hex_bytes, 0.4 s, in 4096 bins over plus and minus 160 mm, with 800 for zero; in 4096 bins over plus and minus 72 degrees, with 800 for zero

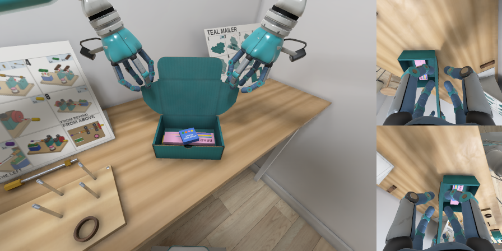R 138 170 348, -29 95 11, -72 -14 -68, 31, tips 0 -22 123, 23 0 123, 0 23 123, -23 0 123. L -127 173 358, 28 96 9, -68 13 72, 30, tips 0 21 123, 21 0 123, 0 -22 123, -23 0 123. Base. Head 1 43. Camera 1169, 0 69 73, 100 0 0

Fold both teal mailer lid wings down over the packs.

8407E58AE8017FC7E6DDB8008598007BB8008028007AE8028458008028248178BF80880381CE178007A18037AD800801800849802847800801800800800800800
